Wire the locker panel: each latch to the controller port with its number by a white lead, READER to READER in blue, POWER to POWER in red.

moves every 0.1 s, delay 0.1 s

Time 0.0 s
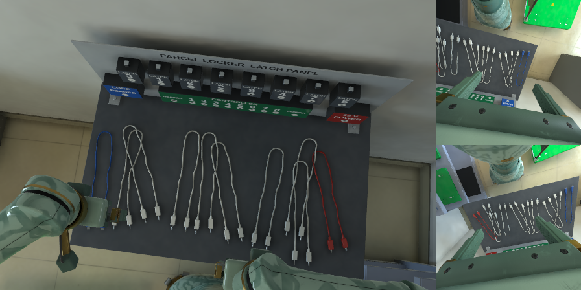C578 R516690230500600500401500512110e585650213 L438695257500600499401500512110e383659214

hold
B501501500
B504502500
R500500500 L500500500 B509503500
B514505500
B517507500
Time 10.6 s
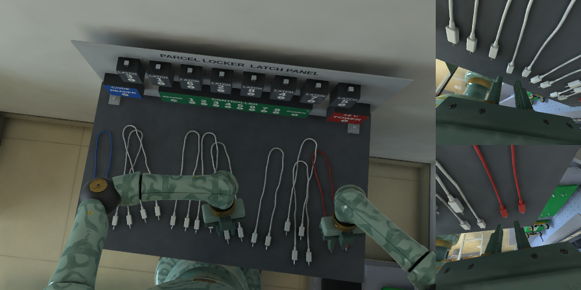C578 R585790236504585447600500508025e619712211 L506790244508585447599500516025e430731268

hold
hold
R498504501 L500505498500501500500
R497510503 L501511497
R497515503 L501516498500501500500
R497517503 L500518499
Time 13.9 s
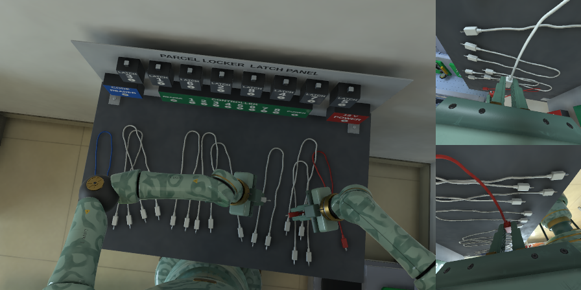C578 R553777266447585504492500400013e621709206 L530777274553585503494500600013e429728269

R511494539501540500500 L492494535500466500500
R518494538501540499500 L488494534500466500500
R523495536501539499500 L484495533500466500500
R528496535501539499500e500496503 L480496533501465500500
R533496533501540499500 L477496532501466500500
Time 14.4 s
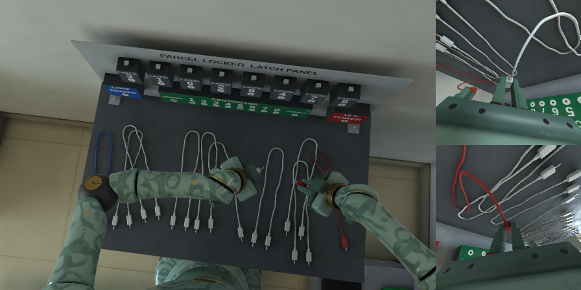C578 R563775286464585538427499432013e621708206 L523775293540585534435500576013e429729269

R537497530501540499500 L474497531500466500500
R540498529501539499500 L472498531500466500500
R542500530501538499500 L472499534500467500500
R541501531501535499500 L474501537500471500500
R533503532500527499500 L482503536500479500500
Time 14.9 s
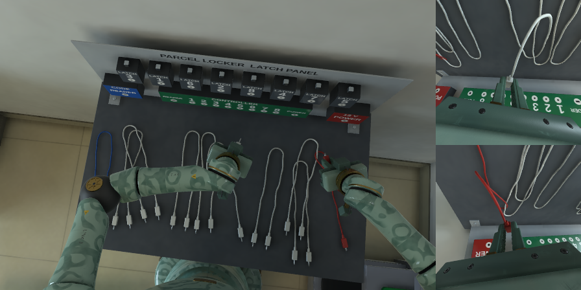C578 R582774300494585552401499490013e619710211 L511774310516585550405500530013e431729269

R524503531500518499500 L490504531501487500500
R514503524500510498500 L496503523501494500500
R506503515 L500501514500498500500
R502501508 L501500506
hold
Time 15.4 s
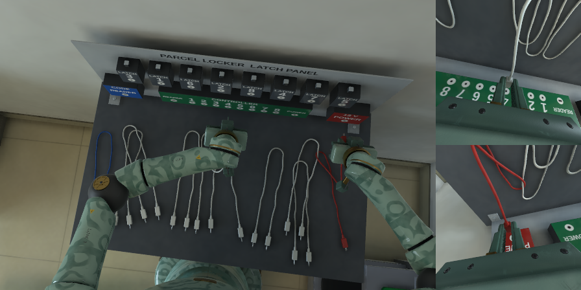C578 R591776313507585552401500513013e615712219 L507776323506585552401500512013e436727269

hold
hold
R501500504 L499501503
R501499508501500500500 L498502506
R500499509 L498501507
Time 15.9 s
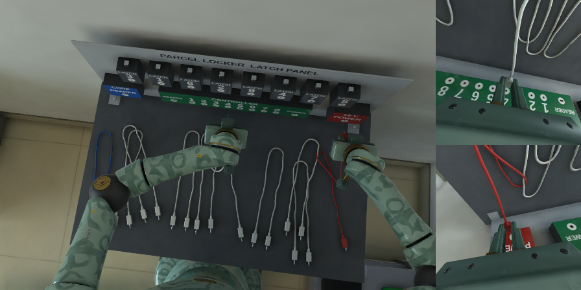C578 R591776315507585552401500513013e614713220 L507777324506585552401500513013e436727269

R500499508 L498501507
R501499511 L499501509
R501499514 L501500510501500499500
R502499512 L501499509
R501499508e496498508 L500499508
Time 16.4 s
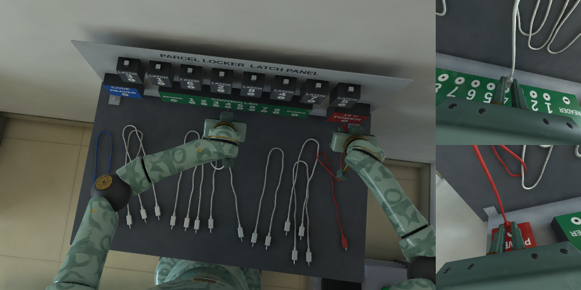C578 R592776321507585553401500513013e611714225 L507777329507585553401500513013e437726270

R501500507 L500499507
R501500508501500500500 L501500508
R501500507 L501501507
hold
hold
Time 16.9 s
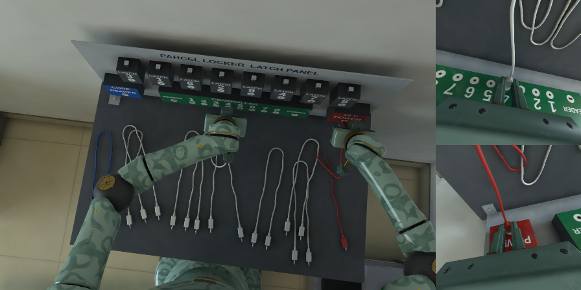C578 R592776323507585553401500513013e610713227 L507777332507585553401500513013e439726270

hold
R501501506 L500501507501500500500
R501501508502500500500 L501501511502500500500
R501502509504500500500 L501502512503500500500
R502502510505500500500 L501502511504500500500
R502502510501500500500 L501502509502500500500
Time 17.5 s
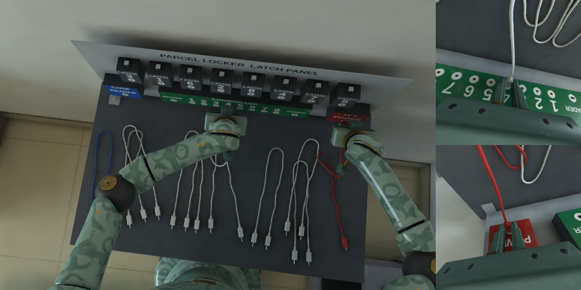C578 R592776324507584555401500513013e610714227 L507777333507584554401500513013e441725270

R502501510498500500500 L501501509499500500500
R502501510499500500500 L501501509498500500500
hold
L501502509
hold
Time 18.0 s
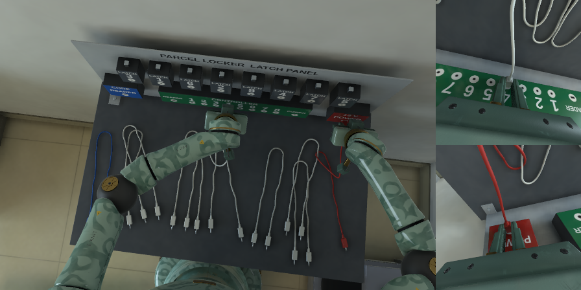C578 R592776324507585552401500512013e609714228 L507777333506585552401500513013e442724270

R502501509
R501500505 L500501504
R501499500501500500512 L499500500502500499512
R500499499 L499500499
hold
hold
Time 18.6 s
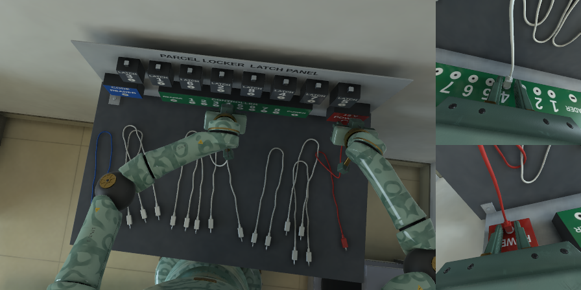C578 R592776324506585552401500512025e610713227 L507777333507585553401500512025e439725270

R500499498 L500498498
R499495492 L499495492500501501500
R497489483500498500500 L498490483500503500500e486499502
R489484470500491500500 L495485469500510500500e471500502
R478483461500483500500 L490483459500518500500e458502501
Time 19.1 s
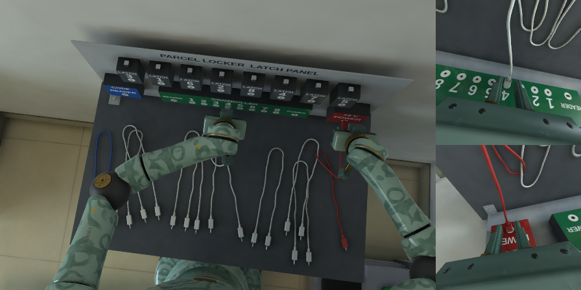C578 R589771314502585553400500503025e614711221 L506772323512584552403500523025e433725270

R464490461500474500500 L485489457500527500500
R453497467500468500500 L482496460499534501500
R446501470499465501500 L477501463499538501500
R443502472499466501500 L474503464499538500500
R442503471499466500500 L470504463499538500500
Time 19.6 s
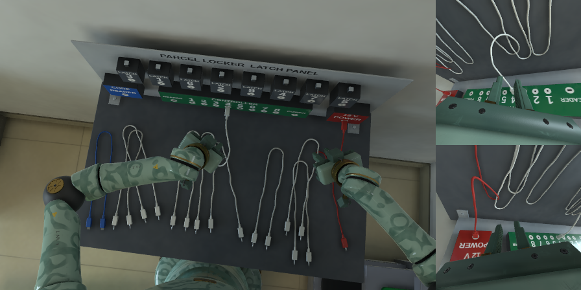C578 R565769299475585547412500452025e618709213 L495771304538584537431499573025e403726266

R443504470499466500500e495503510 L467504462499537500500
R445504468499466501500e493503513 L464504461499537500500
R448504467500466501500 L462505461499537500500
R451505465500465501500 L459506461499536500500
R455507463499464501500 L456506461500536500500
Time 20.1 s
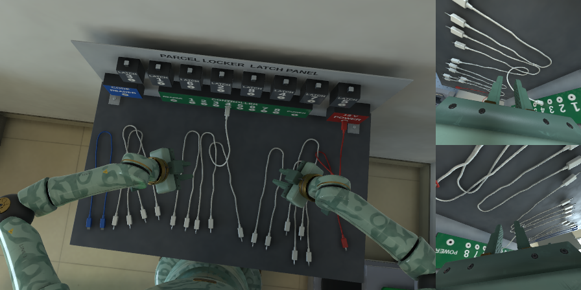C578 R536772282452585523458500409025e615712220 L475773284553585504492500600025e379719254

R460507462499464500500 L453507462500536500500
R466508462500464500500 L451508464499536501500
R473509463500463500500 L450508466499536501500
R479510464499463500500 L448509468499536500500
R486510467499463500500 L446510472499535500500
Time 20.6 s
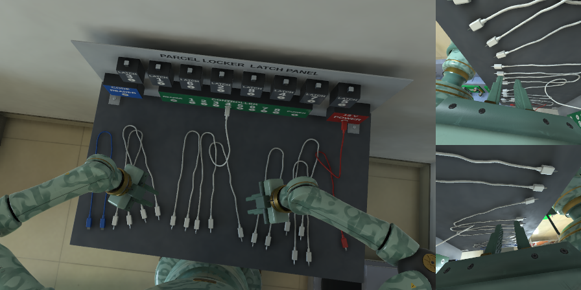C578 R519777261449585487525500403025e607718229 L448777265545585471555499583025e365713242

R492511469500463500500 L444511474499535501500
R500512472500463500500 L443512478499536501500
R506514476499463500500 L443513482499535501500
R511514482499464500500 L444514487500534501500
R514514486500466500500 L446514491500534500500
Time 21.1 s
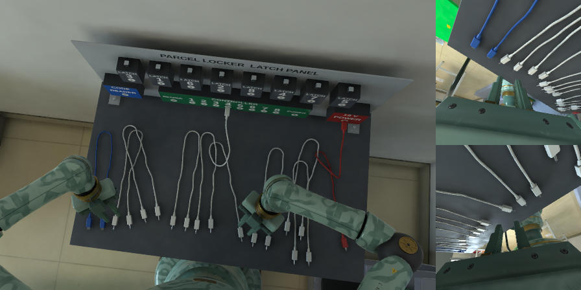C578 R519784247470585456582500442025e598722237 L418784255518585450594500533025e360710235

R515512491500471500500 L454512495499529500500
R514510495500477500500 L464509498499523501500
R511507498500485500500 L476506500500516501500
R507504499500491500500 L486504501500509501500
L493502500500504501500
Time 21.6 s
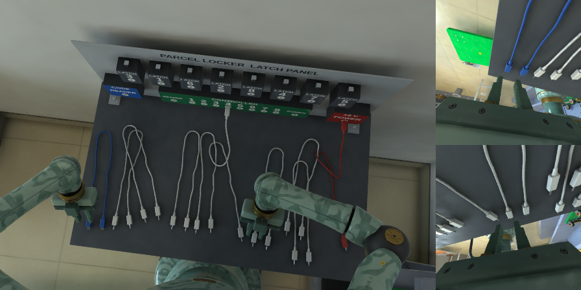C578 R526789245488585448597500478025e594723239 L401789254498585447600500496025e360710234

R501500500500499499500 L498501500
hold
R500500500500500500500
hold
hold
R500505497501500500500 L501505498
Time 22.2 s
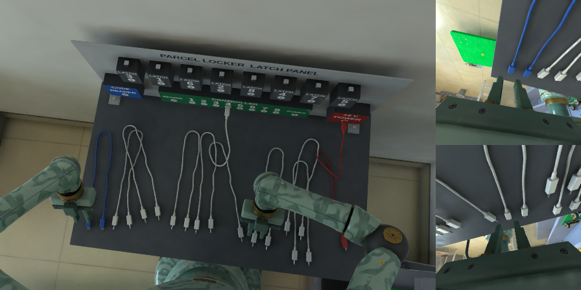C578 R526789245488585448598500478025e594723240 L401790254497585447600500495025e360711234

R500510495502500500500 L502511497
R500515494502500500500 L502516496
R500518495 L501519497
R500518497501500500500 L501518498
R500514499 L500513499
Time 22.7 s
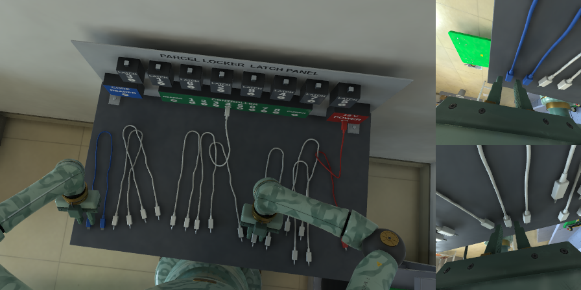C578 R526798242489586450598500478025e593728237 L401799253498584447600500496025e362715235

R500508500 L500508499
hold
hold
R500501500500500499475 L501500501501500500475
hold
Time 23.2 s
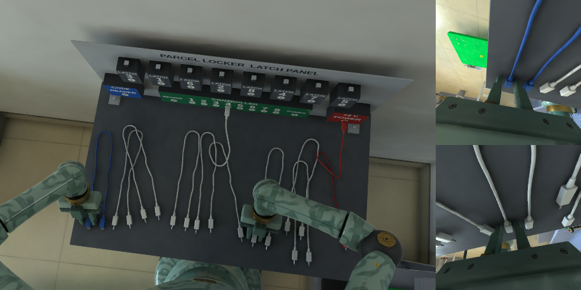C578 R526799242489586450598500478025e592729237 L401800253498585447600500495020e362716235

L500500500
hold
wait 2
R498492500500502500500 L503491500500497500500
R493482501500507500500 L508481500500493500500
R482474504501517500500 L519474502500483499500
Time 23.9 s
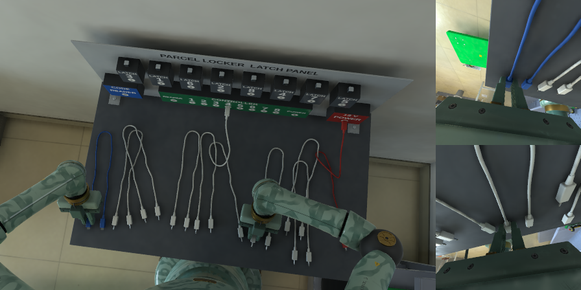C578 R523795243485586452596500470013e593727237 L404795253502585448600500504013e361714234

R472472508500527500500 L530473504500472499500
R466475514500535500500 L538475509500465500500
R464480520500538501500 L540479514499462500500e498491501
R466484526500539501500 L539483521500461499500
R469486530500540501500 L536486526501461499500
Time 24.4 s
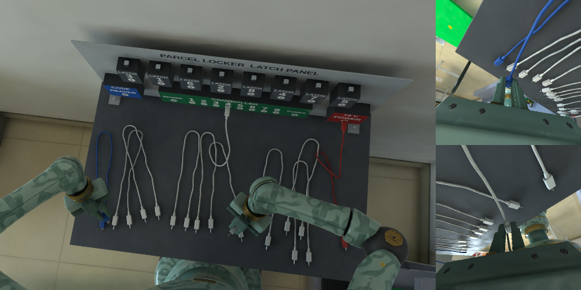C578 R507784252460586468562500422013e594724239 L422784259531585458580501560013e359709234

R474488533501540501500 L532489530501460499500
R478490536501540501500 L529490534501460499500
R483491539501539500500 L524491537501461499500
R487491541501540500500 L520491541501460499500
R493492542501540500500 L514492543501460499500
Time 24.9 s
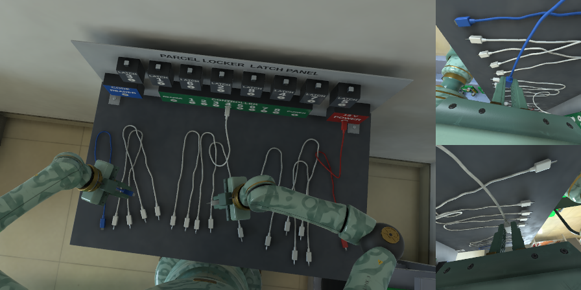C578 R496778274449586507485499401013e591724241 L438778280552585494511501599013e360709235

R498493542501540501500 L509493544501461500500
R503494542501540500500 L504494544501461500500
R507494542501540500500 L500494544501460500500
R511494540502540500500 L495495543501460500500
R515496538502540499500 L490496542501460500500
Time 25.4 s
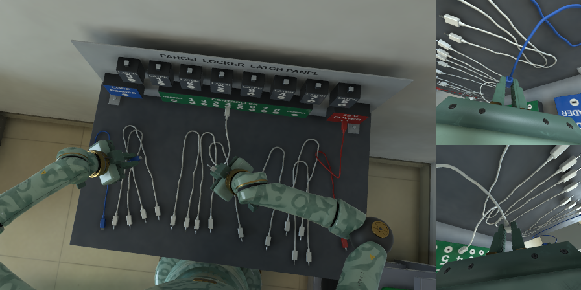C578 R499774296467585540422499437013e585725245 L439775304543585530441501581013e363711239

R518496537501540499500 L487497541501460500500e510504514
R520497536501539500500 L484498541501460501500
R521499537501538499500 L483499542501462501500
R521501538501535499500e475498512 L485501542501465501500
R517502537501527499500e476496512 L489503541501473501500
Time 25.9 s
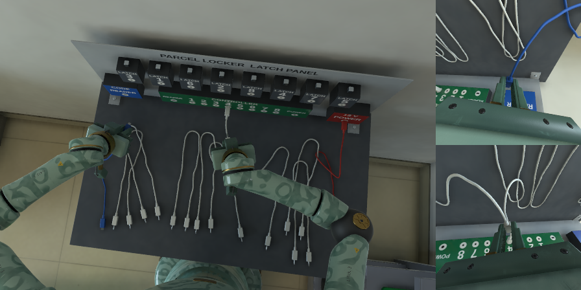C578 R509774316500585552400499501013e573726250 L431775326514585551403501525013e370715248

R514504536501518499500e478496510 L493504538501482501500
R509503527501509499500 L497504528501491501500
R505502516501503499500 L499502517501497501500
R502501507 L500501508
R500500502500500500500
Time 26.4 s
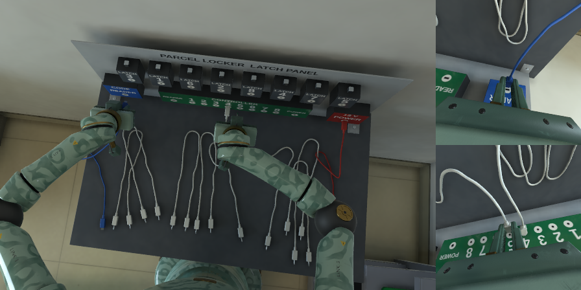C578 R512775327507585553401500513013e566725253 L431777337507585552401500513013e379718255

hold
hold
R503501502 L498500503
R505502505 L497500507
R504501506 L498500509
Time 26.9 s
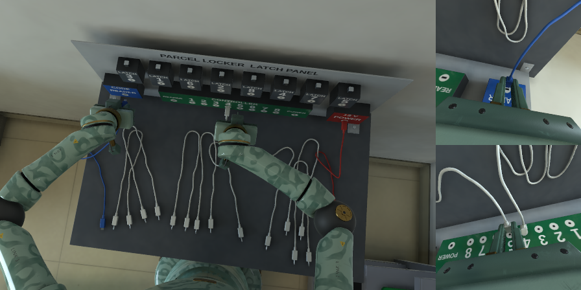C578 R513776328507585552401500513013e566725253 L430777339507585553401500513013e379718256

R502500505 L499500507
R502499505 L500499506
R501499506 L501499506
R501500507501500500500 L501500506
R501500508 L501500507501499500500
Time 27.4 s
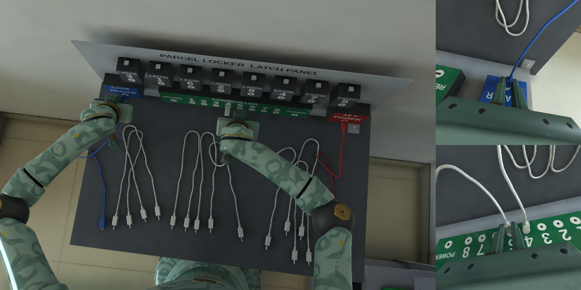C578 R514776331507585552401500513013e565724254 L430777342507585552401500513013e382718257

hold
L501501506501500500500
R500500503
L500500503
R500500504
R501501507 L501501504
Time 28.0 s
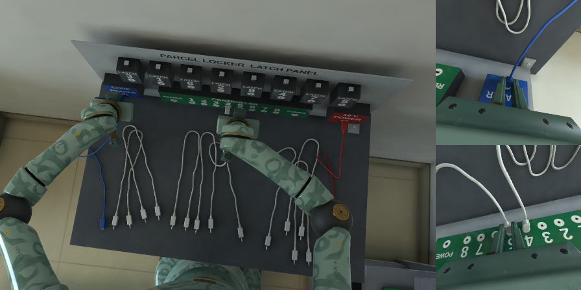C578 R514776332507585552401500513013e564724254 L430777343507585553401500513013e382718258

R502501511502499500500 L501501506502500500500
R503502513504499499500 L501501508503500500500
R502502513505500499500 L501502509504500499500
R502502512502500500500 L501502509502500499500
R502501512499500501500 L501501509498500500500
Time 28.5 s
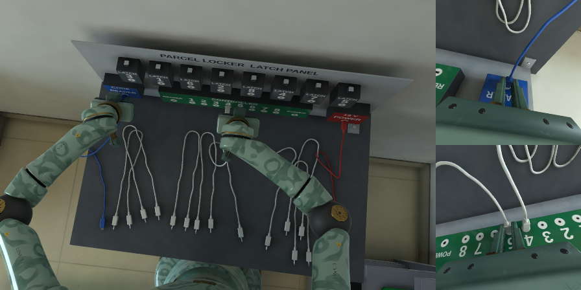C578 R514776333507584554401500512013e563724254 L430777343507583555401500512013e383719258

R502501511499500500500
hold
hold
R501501505 L500500504
R501500500502500500512 L500500500501500500512
